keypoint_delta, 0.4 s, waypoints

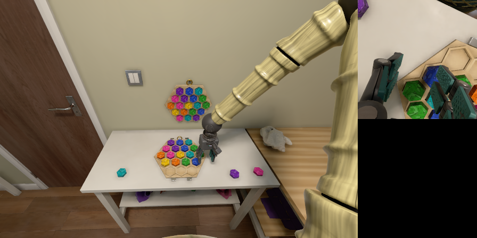R 142 590 463, 0 100 1, -99 0 -12, 57. Base. Head -13 36. Camera 661, 0 59 81, 100 0 0

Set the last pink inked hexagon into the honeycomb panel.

R664501471499499512504499487 B500500500
